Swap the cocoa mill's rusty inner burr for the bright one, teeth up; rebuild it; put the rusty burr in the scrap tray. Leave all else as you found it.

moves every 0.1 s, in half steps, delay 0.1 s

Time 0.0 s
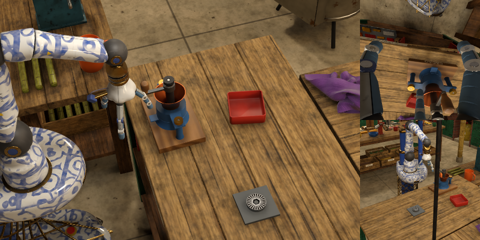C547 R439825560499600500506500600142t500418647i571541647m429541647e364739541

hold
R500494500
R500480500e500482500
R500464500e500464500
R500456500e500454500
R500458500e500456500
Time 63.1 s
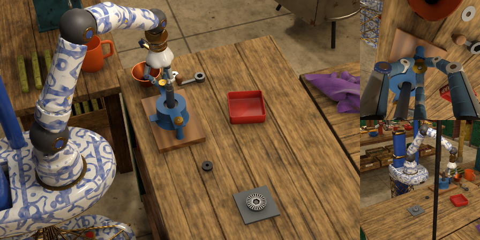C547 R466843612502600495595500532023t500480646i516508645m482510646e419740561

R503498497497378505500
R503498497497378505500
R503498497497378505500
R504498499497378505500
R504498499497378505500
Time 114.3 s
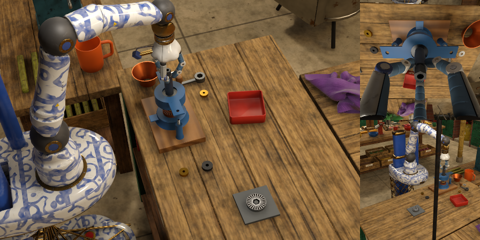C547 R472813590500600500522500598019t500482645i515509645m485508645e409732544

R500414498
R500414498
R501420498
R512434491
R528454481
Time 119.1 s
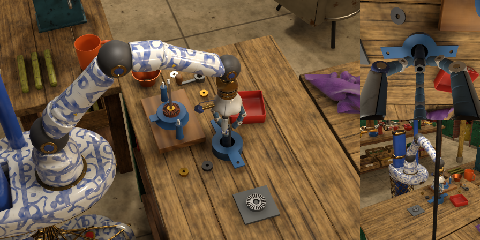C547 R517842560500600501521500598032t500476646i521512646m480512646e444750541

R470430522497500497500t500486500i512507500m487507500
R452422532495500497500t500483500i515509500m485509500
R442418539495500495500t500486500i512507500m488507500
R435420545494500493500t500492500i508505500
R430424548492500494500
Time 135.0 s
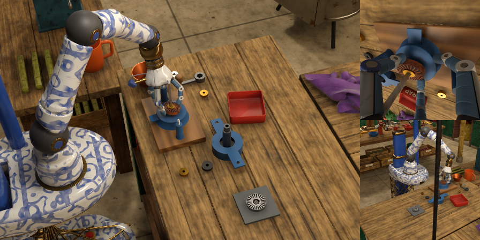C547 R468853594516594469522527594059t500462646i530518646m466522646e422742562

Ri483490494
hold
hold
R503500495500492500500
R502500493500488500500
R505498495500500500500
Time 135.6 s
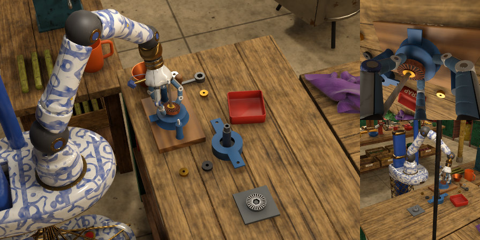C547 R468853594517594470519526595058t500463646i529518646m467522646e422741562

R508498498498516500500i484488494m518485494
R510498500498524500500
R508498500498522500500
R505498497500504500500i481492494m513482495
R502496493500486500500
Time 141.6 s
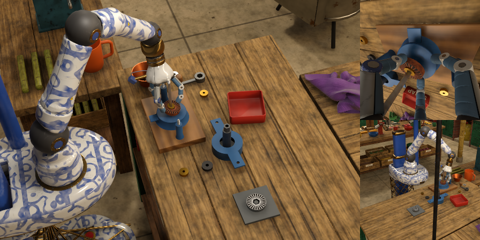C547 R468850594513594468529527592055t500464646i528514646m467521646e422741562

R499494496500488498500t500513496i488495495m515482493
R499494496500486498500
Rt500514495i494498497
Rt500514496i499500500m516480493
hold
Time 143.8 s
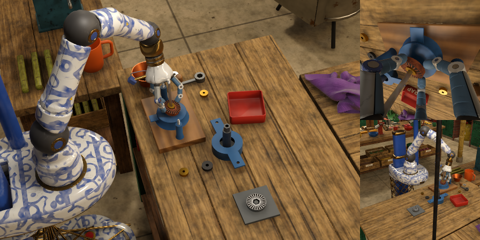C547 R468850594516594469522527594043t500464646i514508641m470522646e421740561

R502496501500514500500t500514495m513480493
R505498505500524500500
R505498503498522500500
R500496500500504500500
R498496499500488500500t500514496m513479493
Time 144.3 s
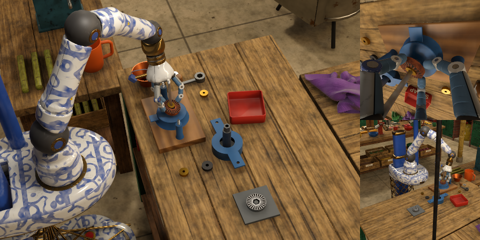C547 R469849594513594468531527591043t500463646i514508641m470521646e422741562

R497496497500486498500
Rt500515496m512480494
R500498500
hold
Rt500513496i501500500m510481494
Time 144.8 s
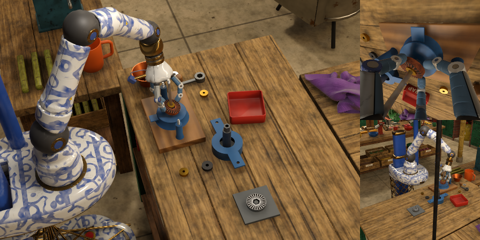C547 R468849594516594469524527593043t500463646i514508641m470521646e421740561

R500488500t500512497i503501501m509483495
R500474500t500511497i504502502m508484496
R500456498t500510497m507485496
R500438498i503502501m507486496
R500428498t500509498m506486497
R500426498
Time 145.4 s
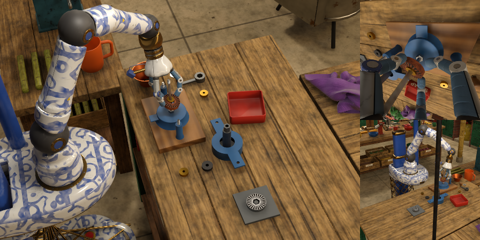C547 R468840594516594469524527593047t500463646i518510643m469521646e417738558

R502426500i501501501m506487497
R501424498
R500424498i501501500
R500428498t500508498
R500442500t500507499i496498499m510497498
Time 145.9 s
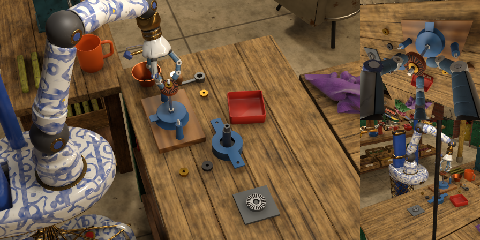C547 R468821594516594469524527593040t500469645i519511643m472513645e411734553

R501458498t500496502i509505503m498506503
R502476493i509505504
R502492493t500495502
hold
Rm499501500
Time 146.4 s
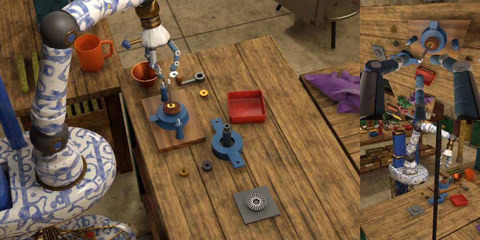C547 R469811593516594469525527593047t500468646i527515646m473515646e409733551

Rt500496500i504502500m496503500
Rt500491500i509505500m492505500
Rt500487500i512507500m489507500
Ri509505500
hold
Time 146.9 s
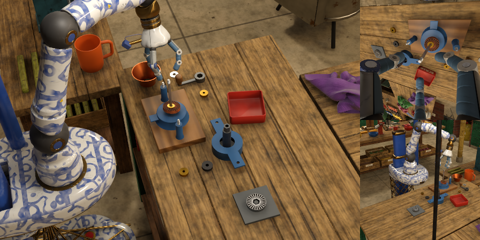C547 R469811593516594469525527593069t500457647i537521647m464521647e409733551

hold
R500498500
R500494500
R500496500
R500510500
R498532500501500498500
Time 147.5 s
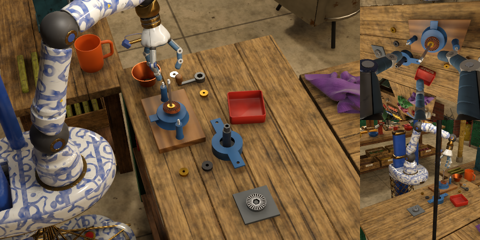C547 R469811593516594469525527593075t500454647i540523647m461523646e409733551

R499562502503500497500
R499588502507498494500
R499606502509498494500
R497610503510498491500
R497608503508498492500
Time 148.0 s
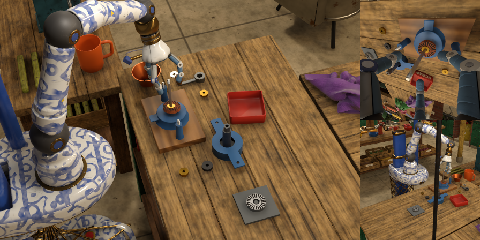C547 R469829593520594472525523594076t500454647i540523647m461523646e411734553

R499594502507498494500
R498570500505498497500
R498544500
R498518500
hold
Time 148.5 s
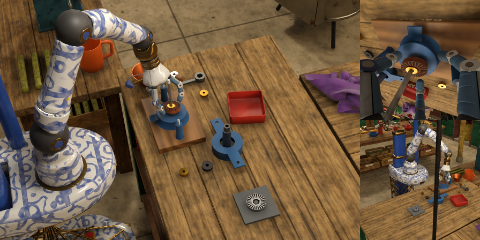C547 R468850594524594477525517595076t500454647i540523647m461523646e417738559

hold
R503502503493500506500
R505506505486500512500t500502500i498499500m501499500
R505506505485500516500t500504499i494497499m505497499
R502504501485498514500t500502500i498499500m502499500
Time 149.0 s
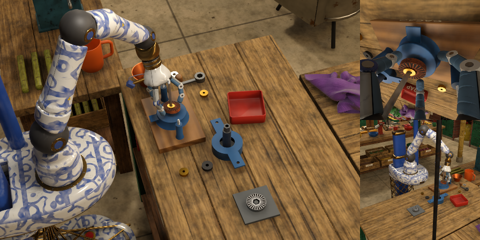C547 R468852594520594473524522595075t500454647i539523647m461523646e420740561

R500504502490498509500i499500500
Rt500505500i494497499m506496499
R500502498t500512498i486492497m514491497
Rt500517496i480488494m520488494
R500500500i485491495
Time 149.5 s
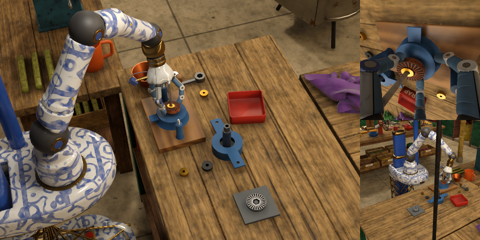C547 R469852595514593466521530593061t500460646i531518645m466521646e423743564

Rt500517496i484491495m518486494
Ri485491495m515486495
Rm515485495
Ri486491495
hold
Rm514484494
hold
R501498496503496497500
R501496496505498495500m513483494
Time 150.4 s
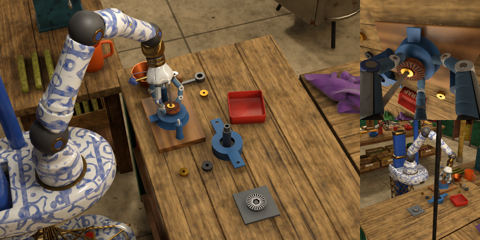C547 R468853595514593466521530593057t500460646i528517645m470521646e423743564

R501494498506506492500
R503494497508508492500
R500492494510496491500m513481494
R500490492510492491500
R500490494510498489500
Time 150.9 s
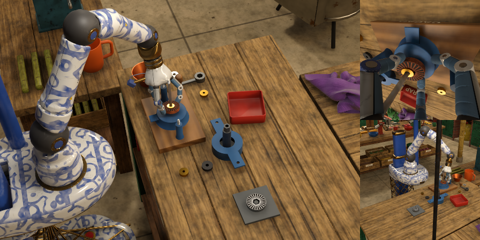C547 R468852595520594473523523595056t500461646i527516645m469521646e420740561

R503490495508504492500i489492496m513480493
R503490495503504495500
hold
Ri493497498
R500496500
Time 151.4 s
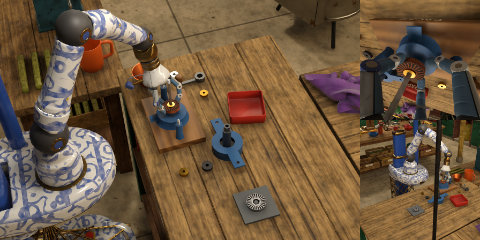C547 R468850594524594478524516596048t500461646i517509642m469521646e417738558

hold
hold
R500488500t500514497i502501501m510481495
R500474500t500513497i504502501m509482495
R498456500t500512497i505502502m508483496
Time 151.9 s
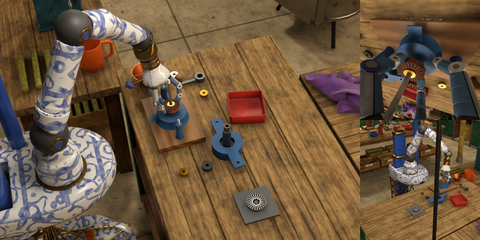C547 R468849594525594478524517596046t500461646i515509641m469521646e416737558

R498440500i504502501m508485496
R500430500t500512497i503502501
R500426498t500511498
R500424498m508486497
R500424500i501501501
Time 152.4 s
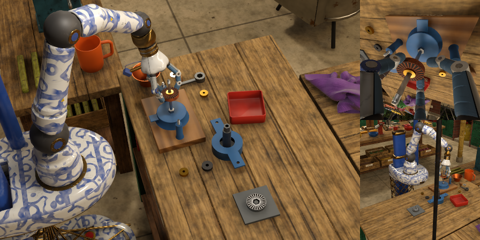C547 R468834594525594478524516596051t500460647i520512643m468520646e410734552

R500426500
R500428500m508487496
R500438500m509487496
R501454498
R504474484500498500500
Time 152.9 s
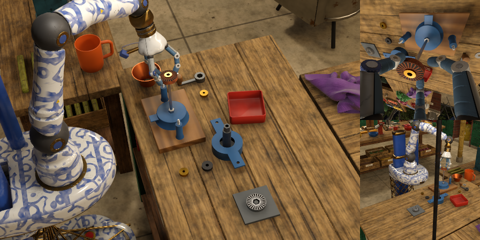C547 R468815594525594478524516596052t500461647i521512644m467520647e404731547

R509492469
R516508447500494500500
R521522429500492500500
R525536411500488502500
R530544404500486502500
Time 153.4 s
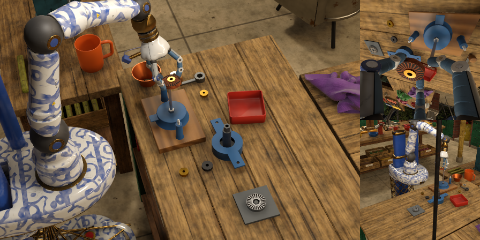C547 R471815583525595479520516597052t500461647i521513644m467520647e400730543

R531548400499482502500
R530550398498480500500
R530552398500478500500
R529552400500476502500
R529556402500474502500
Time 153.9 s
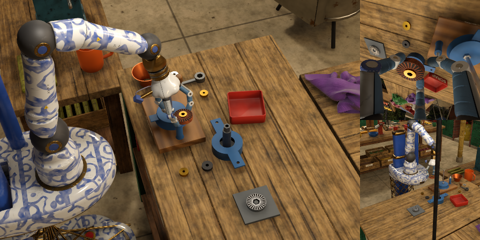C547 R479828557526595484503515599052t500461647i521513644m467520647e398729537

R529558402500476500500
R527560403498478499500
R528562404498480499500
R529566408500482500500
R526570413500486500500
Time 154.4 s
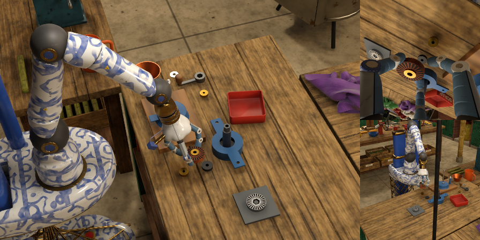C547 R486844532528596491482514597052t500461647i521513644m467520647e407731535

R521568429498490499500
R516564449498492499500
R508552473
R504538491500498502500
R502524500503500514500
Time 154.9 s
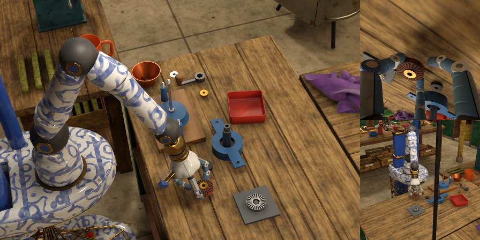C547 R491861516528596494473514595052t500461647i521513644m467520647e424737528

R504516499507500527500
R504508499507500529500
R502504501506500525500
R502502500503500522500
R502502500502500518500
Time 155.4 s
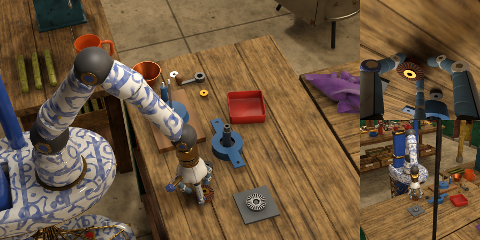C547 R491866516508600499470504595052t500461647i521513644m467520647e433742525

R502500500502500510500
hold
hold
hold
hold
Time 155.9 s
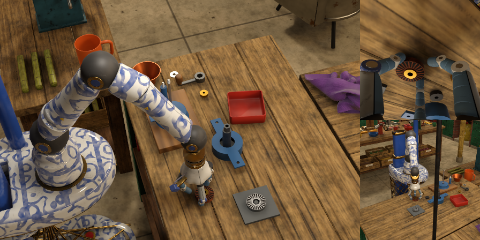C547 R491866516500600500470500595052t500461647i521513644m467520647e436744524

hold
R500500502
hold
R500500500
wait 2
R500502500t500505499m505494499
Rt500499500m501500500
Ri501501500m499500500
Rt500499500i502501500m498501500
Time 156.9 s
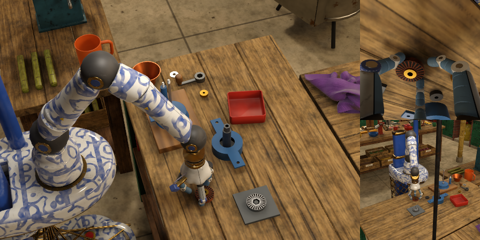C547 R491866516500600500470500595053t500459647i521513644m467520646e436744524

Rt500498500i503501500m497501500
Rt500498500i503502500m497501500
Rt500493500i511506502m493503501
Ri514508502m492504500
Rt500494499i512507502m492504500
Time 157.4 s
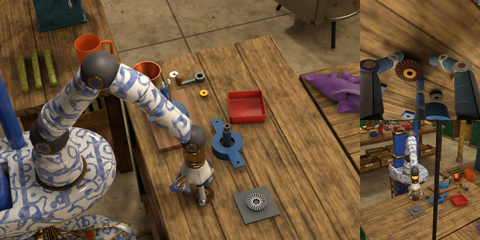C547 R491866516500600500470500595061t500456647i526515644m464521646e436744524

Rt500501500i507504501m493503500
R500496500t500504500i506503501m495502500
R500486500i506503501m500500501
R506474499m503498500
R516462496i501500500m505497500
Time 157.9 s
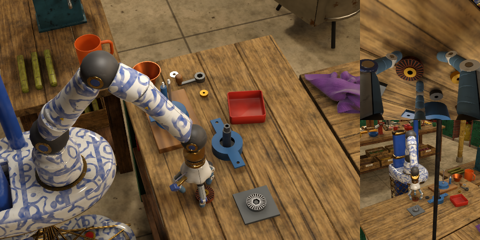C547 R491865516500600500470500595078t500454647i539522646m456525646e435744524

R523466494i499500500m504498500
R527486493
R523500494
hold
R502500500
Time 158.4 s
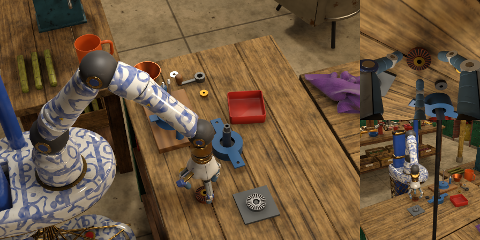C547 R497860514500600500470500595075t500455647i539523647m461522647e436744524

hold
hold
Rt500498501i501500501m499501501
Rt500489502i509505502m491505502
Rt500479502i520511502m480512502
Rt500470500i527515500m473516500
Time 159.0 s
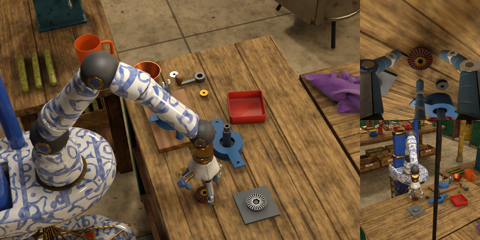C547 R497860514500600500470500595088t500448648i545526648m455526648e436744524

Ri522513498m477513498
Rt500485497m487507497
Ri505503498
Rt500497499
hold
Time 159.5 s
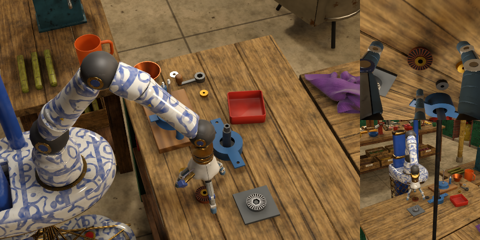C547 R497860514500600500470500595142t500419647i570541647m429541647e436744524

hold
R500494500t500509500i495497500m505497500
R500490500t500513500i490494500m510495500
R500490500t500511500i490494500m510494500
R502494500t500508500i490494500m509495500
